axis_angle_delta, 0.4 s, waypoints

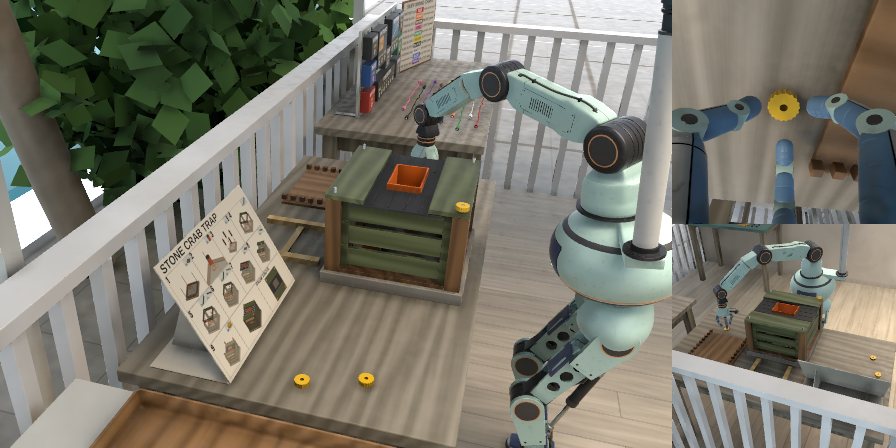R 487 -430 46, 0 0 -100, 94 -34 0, 46, tips 0 -31 146, 27 16 146, -27 16 146. Base. Camera 248 1580 951, 23 -85 -47, -96 -27 3

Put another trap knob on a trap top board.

position: 0.1 0.0 -3.0; rotation: -0.64 -0.70 -0.31 0.3; gripper: 4.6; thumb: 0.0 -0.1 0.0; index: 0.0 0.0 0.0; middle: 0.1 0.1 0.0
base: 0.0 0.0 0.0
